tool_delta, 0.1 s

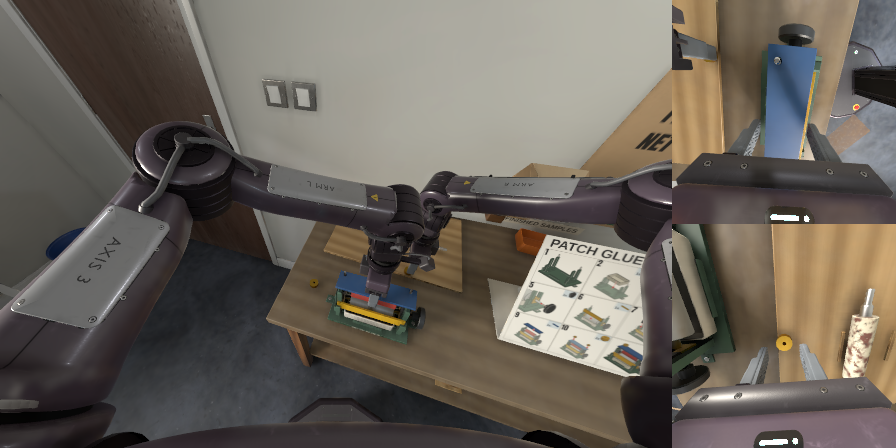R 233 585 387, 0 100 0, 30 0 95, 44. L 100 528 272, 0 100 0, -30 0 -95, 66. Base. Camera 1450, 0 73 69, 100 0 0

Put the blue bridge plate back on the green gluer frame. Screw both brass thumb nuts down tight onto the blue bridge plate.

R500500500 L500500499500500500500 B500500500
